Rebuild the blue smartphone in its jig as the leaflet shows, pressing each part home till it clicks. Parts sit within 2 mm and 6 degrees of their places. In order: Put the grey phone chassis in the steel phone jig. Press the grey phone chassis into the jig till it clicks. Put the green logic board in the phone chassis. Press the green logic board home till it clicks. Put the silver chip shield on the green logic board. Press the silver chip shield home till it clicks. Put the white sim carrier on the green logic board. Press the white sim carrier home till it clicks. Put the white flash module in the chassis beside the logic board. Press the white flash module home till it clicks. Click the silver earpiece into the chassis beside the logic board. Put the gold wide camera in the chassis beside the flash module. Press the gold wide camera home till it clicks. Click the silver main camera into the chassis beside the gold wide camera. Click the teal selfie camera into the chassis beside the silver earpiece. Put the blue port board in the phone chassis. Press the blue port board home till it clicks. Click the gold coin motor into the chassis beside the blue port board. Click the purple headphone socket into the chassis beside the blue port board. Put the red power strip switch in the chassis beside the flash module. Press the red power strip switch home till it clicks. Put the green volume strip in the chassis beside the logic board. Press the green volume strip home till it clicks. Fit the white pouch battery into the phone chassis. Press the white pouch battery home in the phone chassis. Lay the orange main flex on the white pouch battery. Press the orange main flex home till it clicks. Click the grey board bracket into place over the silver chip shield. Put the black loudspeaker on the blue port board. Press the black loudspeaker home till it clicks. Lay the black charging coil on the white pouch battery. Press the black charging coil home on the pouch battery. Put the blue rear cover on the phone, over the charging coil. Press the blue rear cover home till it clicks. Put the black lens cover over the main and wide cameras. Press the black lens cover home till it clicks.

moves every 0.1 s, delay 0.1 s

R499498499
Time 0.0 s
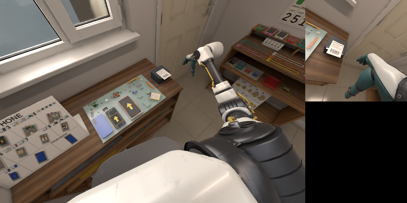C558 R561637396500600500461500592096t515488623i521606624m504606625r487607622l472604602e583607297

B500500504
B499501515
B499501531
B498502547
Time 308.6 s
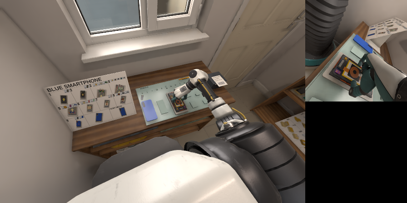C558 R547673353499600500405499470031t516515607i516578607m507544570r490541562l478540556e583615286

R517498504501499498500t500501500r500500502l500500502
R512498503m500500502r500500502
R505498501
Rr500500502l501500501
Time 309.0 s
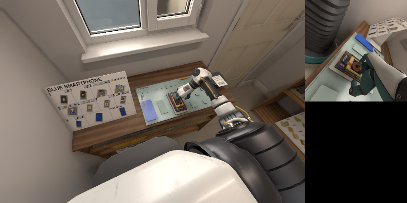C558 R552672354500600501405501469030t516516607i516578607m507544574r490541565l478540558e584613287

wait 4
R499499499
hold
hold
R500501499499500500500
R501503498
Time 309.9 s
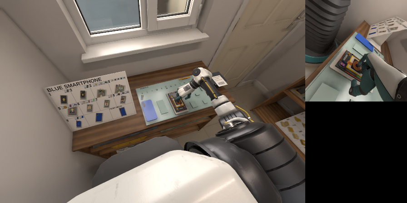C558 R553673354500600501405501469029t516517607i516578607m507544574r490541566l479540559e584614287

R501504498
R500502499
R499503499i500499501
R500504499
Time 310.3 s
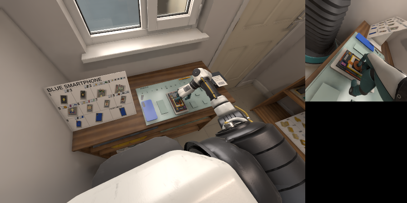C558 R553674354500600500405500469029t516517607i516578606m507544574r490541566l479540559e583614288

hold
hold
R501497499
R501490499i499501503
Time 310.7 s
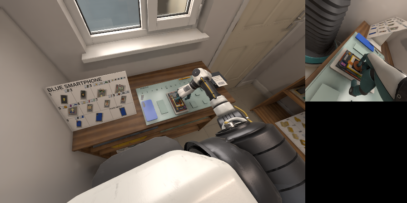C558 R553674354499600500405499469029t516517607i516577606m507544574r490541566l479540559e584614288

R500480499
R499472499
R499472499i500500499
R499478499
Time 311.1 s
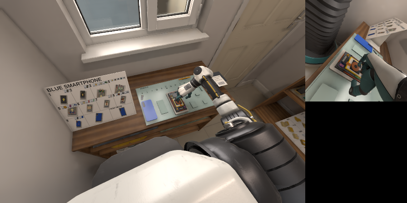C558 R553667354500600500405500469029t516517607i516578609m507544574r490541566l479540559e588610287

R499487499
hold
hold
hold
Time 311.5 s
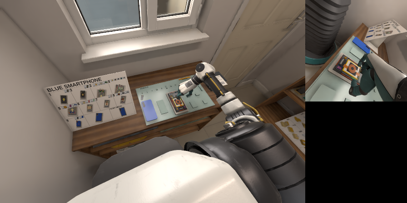C558 R553663354500600500405500469029t516516607i516578608m507544574r490541566l479540559e590609287

Rt500499501i500501502m500500501
Rt501495508i501507510m499500512
Rt502486515i502517516m498514535
Rt498478514i505523513m499537546
Rt499478508i505516507m501558537
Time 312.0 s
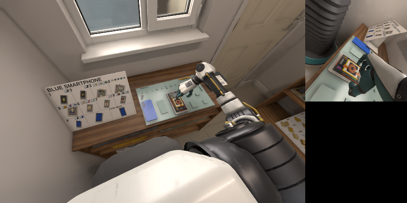C558 R553663354500600500405500469058t517503621i518596624m505556609r490541566l479540559e590609287

Ri506506502m502543518
Rt500495500i504503500m501527502
Rt499498499m500511498
Rm500507499
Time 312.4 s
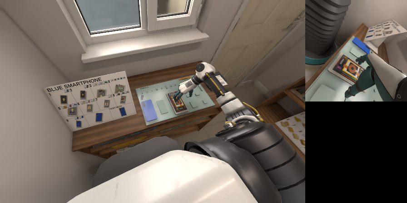C558 R553663354500600500405500469096t515489623i524604625m506603625r490541566l479540559e589609287

hold
Rt500499500
hold
hold
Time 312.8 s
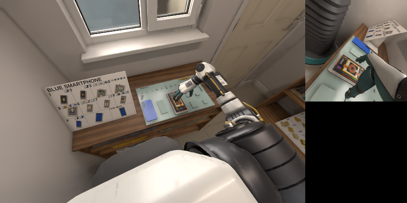C558 R553663354500600500405500469096t515487623i524604625m506607625r490541566l479540559e590609287

R498497499t500503501i500499500m500499500
R493494498t500505502i500495501m500495500
R486490495i500496500
R473490491t500505501i500500499m500495500
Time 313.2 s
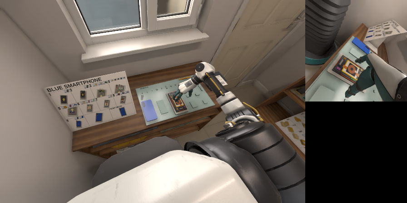C558 R550661353500600500405500469093t515491624i523596627m506603625r490541566l479540559e589609287

R461492488t500505500i500503498m500495500
R452496485i500504498m500495500
R448498484i501509498m500497500
R446499484t500499500i501507498
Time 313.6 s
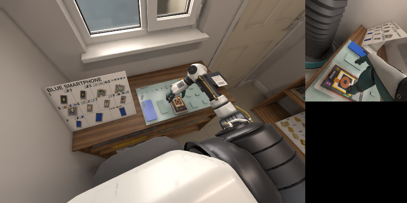C558 R535660348501600500405500469085t515497624i523596627m506597625r490541566l479540559e582617285

R446498484t500507501i500501499m500496500r500500498l500500499
R446498484t500501500i500500499m500499500r500499500l500499500
R447498484i500501499m500501500
R447500484t500496499i500504498m500502500r500500501l500500501
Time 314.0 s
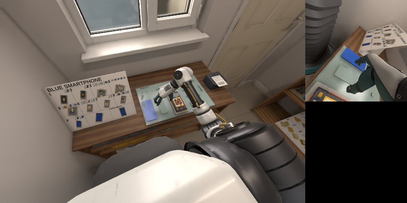C558 R515660343500600500405500469082t515499625i523595627m506596625r490540566l479539559e563628281

R449503485i500504498
R455513486i501505498
R464524488t500501500i501507498
R478528492t500508501i500505499m500496500r500500499l500500499
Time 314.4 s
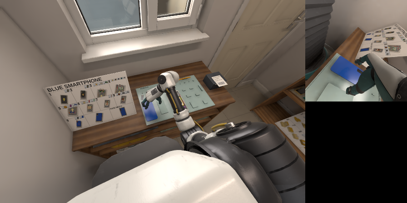C558 R498665338500600499405500469084t515497624i523596627m506597625r490540566l478539560e542634276

R488526496t500515502i500501500m500493500r500500497l501500497
R496517498t500498500i500503499m500501500r500499500l501500500
R498508499i500501499r500500501
R499501499i500502499l500500502
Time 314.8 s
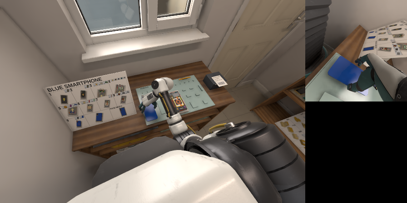C558 R495672337501600499405500469081t515500625i523597627m506596625r490540566l479539559e538635273

R499499499
Ri501504498
Ri501504498
Rt500503500i500507498m500498500
R500500500t500511501i500504499m500495500r500500497l500500498
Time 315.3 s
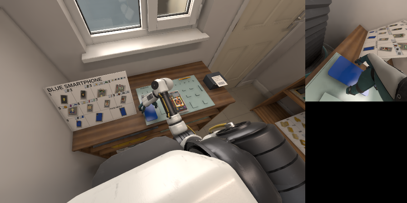C558 R495673337500600500405500469084t515498625i523596627m506597625r490540566l479539560e538635273

R500502500t500517501i500499500m500491500
R500504501t500496500i501501499m500502500r500500501l500500501
R499504500500500501500t500490499i501502498r500500502l500500501
R499505500t500487498i500503498m500507499
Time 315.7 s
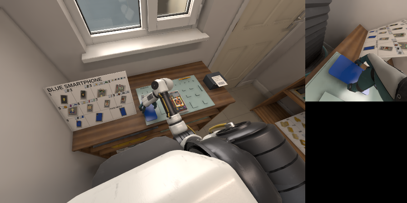C558 R495674337500600500405500469079t515500625i524594628m506595625r490540566l478539559e538635273

R499503499t500495499i500500499m500502500
Rt500499500i500504498
R500499499i501506497
Rt500501500i501508496
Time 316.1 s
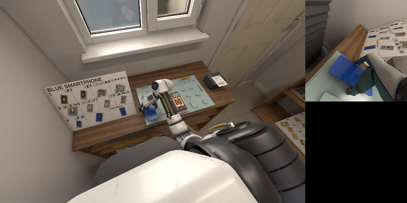C558 R495675337500600499405499469085t515496624i523594628m506597625r490540566l478539559e538635273

Rt500501500i500505498
Ri500501499
Rt500506500i500492500m500494500
Rt500512500i500487500m500488500
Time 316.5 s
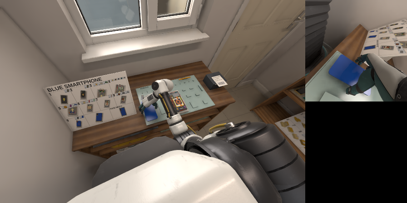C558 R495675337499600499405499469083t515498624i524596625m506596625r490540566l478539559e538635273

Rt500502500i500499500m500499500
Rt500506501i500498501m500498500r500500499l501500499
Rt500511501i499496501m500497500r500500497l501500497
Rt500513500i499494500m500494499
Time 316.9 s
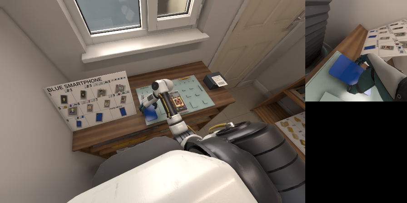C558 R495675337499600499405499469073t515503625i524591626m506592626r490540565l479539558e538635273

Rr500500497
Ri500495500r500500497l501500498
R499498499m500494500l501500498
R499496499r500500497l500500498
R499494499r500500497l500500498
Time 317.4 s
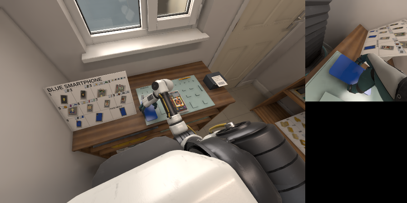C558 R495675337499600499405499469072t515504625i524591625m506591625r490540561l479539555e538635273

R499492500
R500491500r500501497l500501498
R500493499
hold
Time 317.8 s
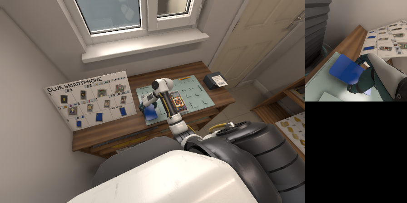C558 R495673337499600500405499469072t515504625i524591625m506591625r490540558l479540553e538634274

R499498499
Rr499501499l500501499
hold
hold
R503492500r500502499
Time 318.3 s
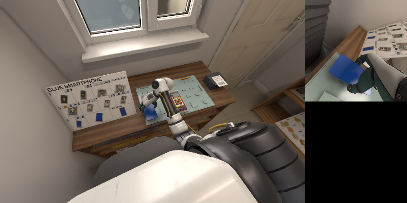C558 R495672337499600499405499469072t515504625i524591625m506591625r490542556l478541551e538634274

R509486502
R522483507501500500500
R534486511
R544492514
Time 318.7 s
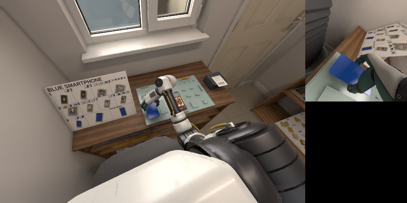C558 R502667340499600500405500469072t515504625i524591625m506591625r490543556l478541551e547633277

R548496515
R550498516
R549498516
R550498516
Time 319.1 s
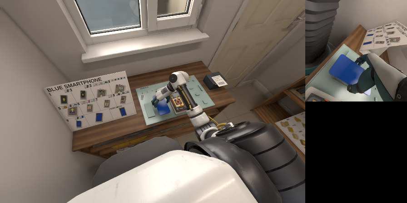C558 R520667346499600500405499469072t515504625i524591625m506591625r490543556l478541551e566627282

R550499516501501500500
R548499515
R544500514
R534503511
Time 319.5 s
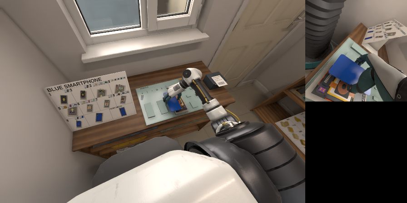C558 R538667352499600501405500470072t515504625i524591625m506591625r490543556l478541551e580617285

R524506508
R512507503
R504504501
hold
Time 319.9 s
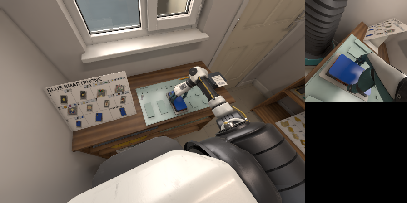C558 R545670354499600501405499470072t515504625i524591625m506591625r490543556l478541551e582615287

hold
hold
R500500499
R500501499500501499500
R500502499
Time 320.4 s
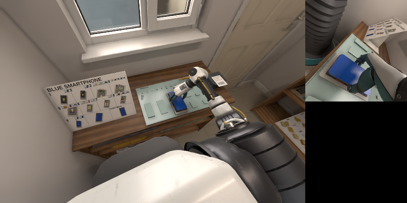C558 R545670354500600501405500470072t515504625i524591625m506591625r490543556l478541551e582616287

R499501499
R499501499
hold
hold
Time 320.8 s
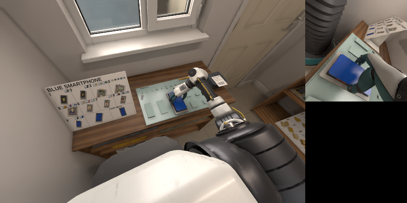C558 R545671354500600501404500471073t515503624i524591625m506591625r490543556l478541551e581616287

hold
Rt501505500i500497500m500497500
Rt500499500i500499500m500499500
Rt500498500i500502500m500502500
Rt500496500i500505500m500504500
Ri500504500m500504500
Rm500502500r500499501l500499501
Rt500499500r500499502l501498503
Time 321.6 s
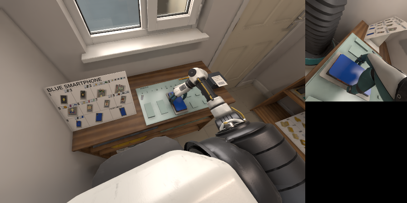C558 R545671354500600501404500471081t515499624i524596625m506595625r490543556l478541551e581616287

Rt500499500r500498506l501498505
R499496499r500499504
R499491499r500499506
R501488500r500499505l500500502
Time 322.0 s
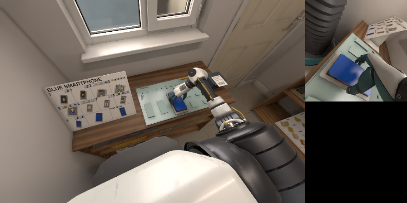C558 R545670354500600501404500471082t515498624i524596625m506595625r490541561l479539556e582616286

R504490501
R510493503l500500502
R518495505r500500501
R523496507l500500502
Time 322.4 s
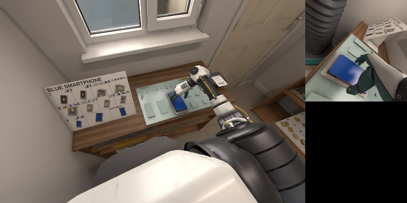C558 R549667355500600501404500471082t515498624i524596625m506595625r490540566l478539558e585613288

R522497507499500500500
R517498506
R510498503
R505499501
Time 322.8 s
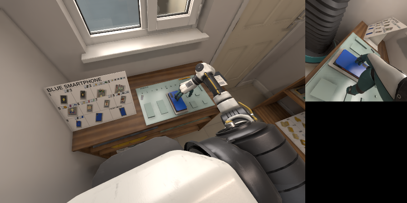C558 R556667358500600500404500471082t515498624i524596625m506595625r490540566l478539559e586610290

hold
hold
hold
R499500498
R499502498500500499500
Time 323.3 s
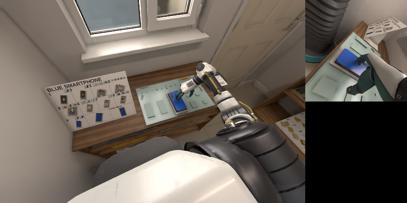C558 R556667358500600500404500471082t515498624i524596625m506595625r490540566l478539559e586610290

R499503498
hold
R499503499
R499506499
